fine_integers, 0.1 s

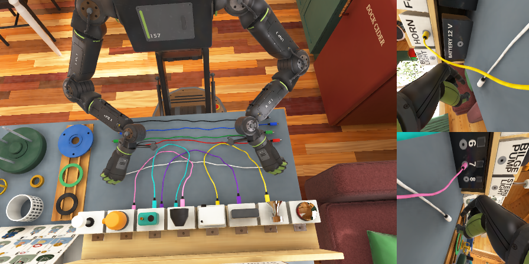R 491 -282 49, 6 -73 -68, 100 2 7, 12, tips 15 28 124, 15 66 126, 6 43 74, -10 40 66, -22 39 59. L 486 375 52, 4 73 -68, -100 -1 -7, 12, tips 15 -28 124, 16 -66 125, 7 -43 74, -10 -40 66, -21 -39 59. Base. Camera 706 96 988, -37 -2 -93, 5 100 -4
49058,-28181,4853,17248,17029,-6841,1193,1546,2766,12435,1494,6622,12556,621,4296,7380,-1000,4021,6567,-2151,3949,5937,48623,37470,5156,-17543,16881,6918,1205,1480,-2778,12394,1558,-6622,12536,669,-4343,7421,-1033,-4045,6558,-2147,-3903,5908,0,0,0

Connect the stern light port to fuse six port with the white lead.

49085,-28109,4868,17076,17161,-6767,1216,1477,2727,12436,1524,6644,12554,612,4311,7406,-1004,4006,6532,-2119,3942,5878,48569,37213,5077,-17493,16929,6902,1248,1465,-2779,12394,1545,-6617,12536,666,-4349,7437,-1035,-4042,6562,-2117,-3908,5918,15,-7,-3
